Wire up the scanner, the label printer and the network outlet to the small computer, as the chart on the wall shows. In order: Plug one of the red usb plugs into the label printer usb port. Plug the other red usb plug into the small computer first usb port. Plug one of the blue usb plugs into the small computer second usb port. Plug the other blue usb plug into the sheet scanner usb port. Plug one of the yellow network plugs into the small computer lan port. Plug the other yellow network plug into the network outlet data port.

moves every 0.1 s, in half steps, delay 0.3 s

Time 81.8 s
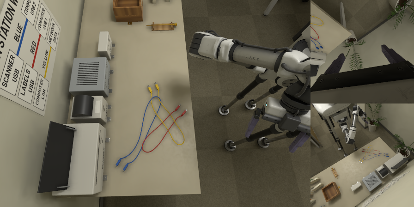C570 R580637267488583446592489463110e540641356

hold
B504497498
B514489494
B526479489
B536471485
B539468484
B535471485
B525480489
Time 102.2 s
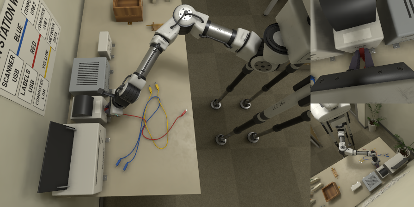C570 R438707315442581498497500600015e524643389

R506502499e502492500
R510500500
R516500501
R520500501
R525494506
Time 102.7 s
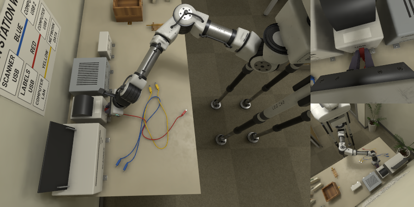C570 R438707315441581498497500600015e525642389

R524486514
R520474528
R514466535
R508468534e520472526
R504476525e513480516
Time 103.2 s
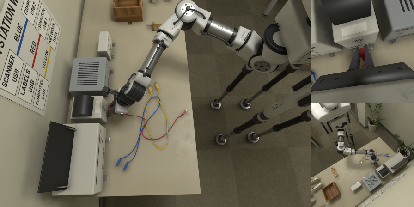C570 R444706317442581498497500600015e526641392

R500486514
hold
hold
hold
R498512489
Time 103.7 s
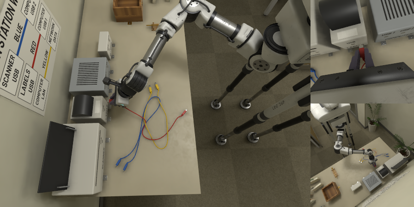C570 R445699324442581498497500600015e530636398

R498524477
R495534469500500498500
R492532466
R489528472
R489520480
R488510490e492502485
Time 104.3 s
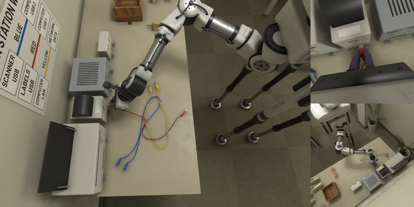C570 R444704319443582498497500600015e527640393

R487502496
R490498500
hold
hold
hold
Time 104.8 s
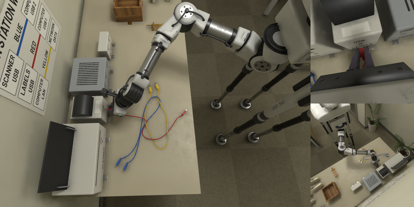C570 R441708315443582498497500600015e525641390

hold
R498500500
R496500499
R494500499
R492502499
R488504500
R486504500
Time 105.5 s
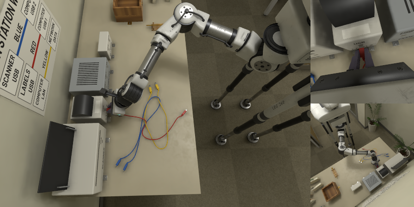C570 R441708316442582498497500600015e525641390

R484504499
R498502500500500500500
hold
hold
R500502500
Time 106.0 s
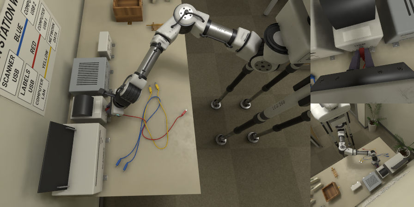C570 R439707315443582498497500600015e524642389

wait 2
R504504501
R506504501
R508504499
R510502502
R515496507
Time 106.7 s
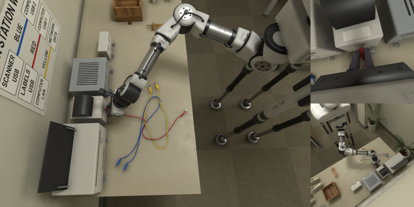C570 R440707315442582498497500600015e525642389

R520486516
R520472526500498500500
R514466535
R508468534e520476528
R504476525e515480519
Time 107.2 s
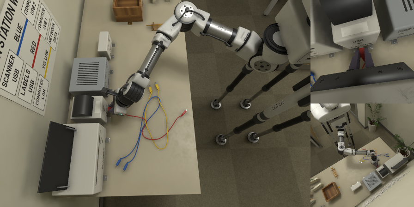C570 R443707317443582498497500600015e526641392

R500486514
hold
hold
hold
R498512489
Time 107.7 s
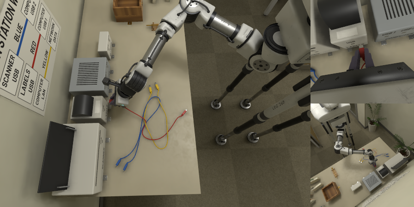C570 R445700324443582498496500600015e530637398

R496524477
R494534466
R492534466
R491528472
R489520482
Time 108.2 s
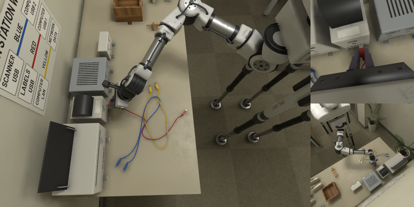C570 R444704320443582498496500600015e528639395

R488510490e492502485
R487504496
hold
R498500500
hold
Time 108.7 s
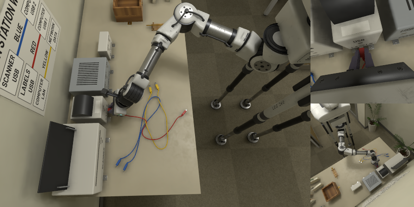C570 R441708316443582498496500600015e525642390

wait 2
R496496501
R494496501
R492498501
R498502500
R502502500
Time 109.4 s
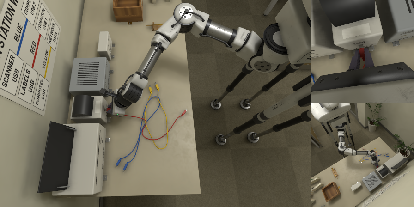C570 R440707316443582498496500600015e525642390

hold
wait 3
R502502500
R504502501
R506502499
R508498499
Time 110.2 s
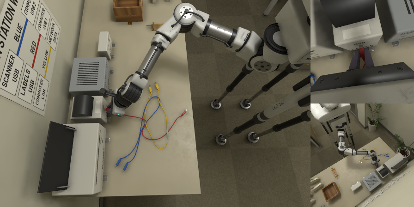C570 R440707316443582498496500600015e525642390

R513492506
R518486515
R518476525500500498500
R513466533
R506466534
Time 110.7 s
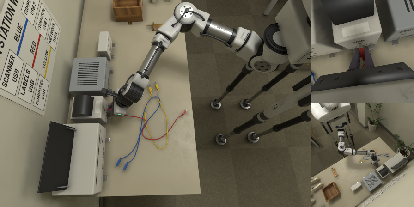C570 R442707316443582498496500600015e526642391

R502474525
R500488514e507488507
hold
hold
hold
